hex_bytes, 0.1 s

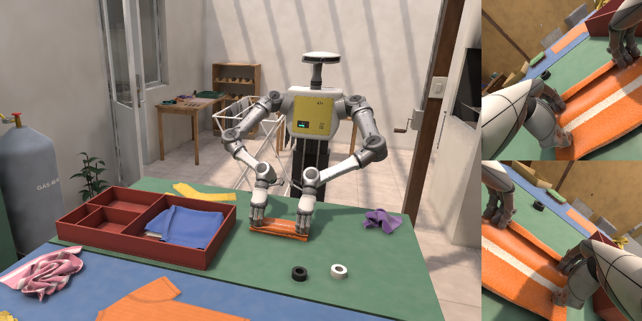R 102 769 1324, -2 100 -9, -29 -9 -95, 46, tips 13 20 134, 25 81 136, 7 83 136, -11 81 132. L 275 769 1272, -2 100 -8, 29 9 95, 50, tips 13 -18 134, 25 -84 136, 6 -85 135, -12 -83 132. Base. Camera 1595, 1 34 94, 100 -2 0

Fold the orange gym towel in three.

8008008008008008007B67F07C97F580083C7FF8008317FF80083680080A7EF8038008008007187F18338038007C58098007CB7FC8007D5800800800800
